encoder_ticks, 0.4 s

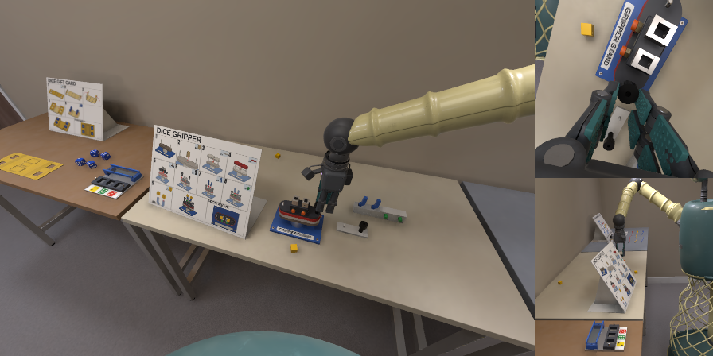R joints 135 36 45 125 -66 -60 -18, 588 -130 130, 0 0 -100, 100 -7 0, 24. Torso joints 599. Base. Camera 134 6 607, 76 7 -65, 9 -100 0
3584,2460,2556,3465,1296,1362,1840,24,599,0,0,2048

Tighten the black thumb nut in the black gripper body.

3648,2396,2482,3479,1356,1437,2375,18,599,0,0,2048
